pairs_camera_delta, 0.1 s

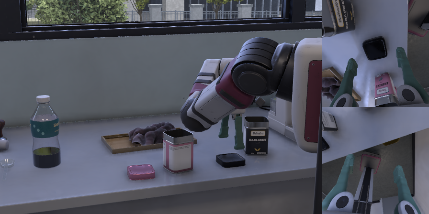R 518 -37 1461, 1 97 24, 96 7 -29, 100. L 208 96 1520, 1 97 25, 28 24 -93, 100. Camera 1392, -1 -97 -25

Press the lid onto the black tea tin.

R: position x=+0 y=+0 z=+0 | L: position x=+0 y=+2 z=-1 rotation rx=+0.0 ry=-0.9 rz=-0.2
